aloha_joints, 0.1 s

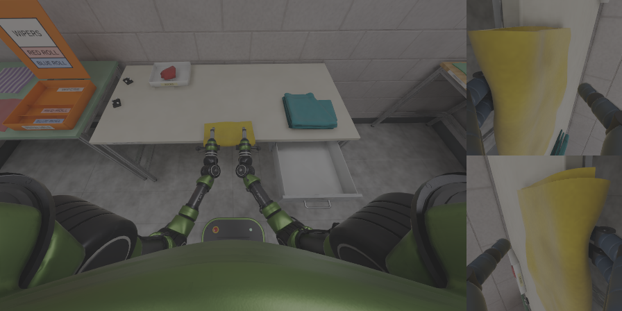R joints -28 -5 87 -125 -34 -56, 613 -59 829, 88 0 -47, -47 0 -88, 81, tips 0 -50 146, 12 49 147, -12 49 147. L joints -20 -8 90 -134 -28 -47, 612 111 828, 88 1 -47, 47 0 88, 81, tips 0 49 146, 12 -49 147, -12 -49 147. Torso joints 588. Base. Head 0 62. Camera 97 0 1575, 47 0 -88, 0 -100 0
[-0.354, -0.137, 1.572, -2.347, -0.497, -0.814, 0.64, 0.000, 0.049, 0.146, 0.012, -0.049, 0.147, -0.012, -0.049, 0.147, -0.493, -0.081, 1.520, -2.179, -0.599, -0.985, 0.65, 0.000, -0.050, 0.146, 0.012, 0.049, 0.147, -0.012, 0.049, 0.147, 0.588, 0.000, 0.000, 0.000, -0.001, 1.083]

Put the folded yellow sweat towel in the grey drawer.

[-0.357, -0.145, 1.601, -2.316, -0.485, -0.849, 0.65, 0.000, 0.050, 0.146, 0.012, -0.049, 0.147, -0.012, -0.049, 0.147, -0.496, -0.091, 1.552, -2.151, -0.590, -1.018, 0.65, 0.000, -0.050, 0.146, 0.012, 0.049, 0.146, -0.012, 0.049, 0.147, 0.588, 0.000, 0.000, 0.000, -0.002, 1.083]
